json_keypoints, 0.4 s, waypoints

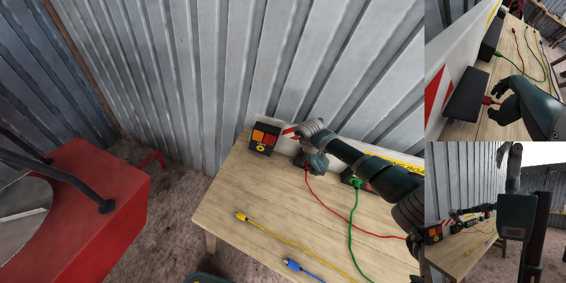R 608 -308 64, 21 8 -97, -44 -88 -17, 30, tips 14 28 124, 24 72 126, 5 72 126, -10 42 57, -22 41 52. Base. Camera 134 14 621, 68 16 -71, 22 -97 0
{"arm": {"points": [582.3, -317.5, 180.8, 618.6, -286.3, 68.0, 596.9, -330.1, 59.8], "thumb": [14.3, 27.5, 123.5], "index": [23.6, 72.5, 125.8], "middle": [5.3, 71.7, 125.5], "ring": [-9.8, 41.6, 57.4], "little": [-21.9, 40.7, 52.0]}, "base": [0.0, 0.0, 0.000]}

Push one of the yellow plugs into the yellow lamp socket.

{"arm": {"points": [528.2, -283.3, 218.4, 570.6, -252.4, 106.0, 549.9, -311.4, 99.6], "thumb": [15.2, 17.7, 124.9], "index": [23.6, 76.0, 125.7], "middle": [6.0, 76.4, 125.6], "ring": [-9.8, 40.6, 62.6], "little": [-20.9, 38.4, 57.5]}, "base": [0.6, 0.0, 0.001]}
